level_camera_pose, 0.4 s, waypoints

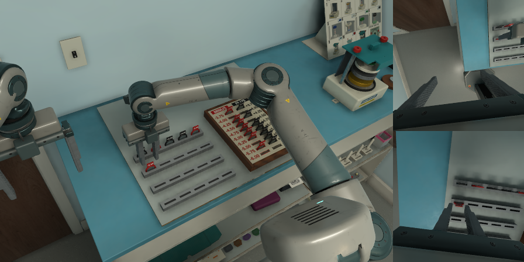R -111 826 625, 0 100 0, 86 0 51, 36. L -293 590 383, 0 100 0, 85 0 53, 128. Base. Camera 917, 4 74 67, 100 -5 0
R472707406500600500586500551036 L427648346500600500585500553128 B500500500

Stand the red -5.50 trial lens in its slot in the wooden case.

R473714406500600500586500551036
